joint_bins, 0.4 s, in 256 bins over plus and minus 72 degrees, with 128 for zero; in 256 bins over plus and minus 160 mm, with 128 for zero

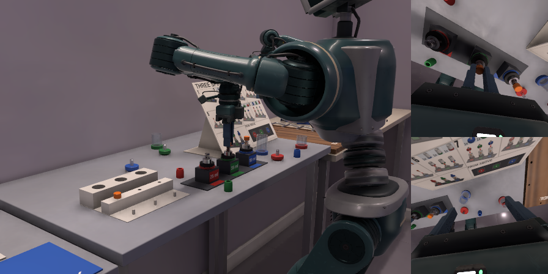R joints 96 65 -78 108 -82 106 -136, 419 -317 217, 0 0 -100, -1 -100 0, 110. L joints 102 21 -104 113 -84 77 -75, 361 30 103, 0 0 -100, 26 -97 0, 17. Torso joints 406. Base. Camera -346 1084 406, 59 -78 -22, -80 -60 0

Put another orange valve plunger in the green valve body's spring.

128 128 128 128 128 128 128 255 128 128 128 128 128 128 129 73 128 128 128 128
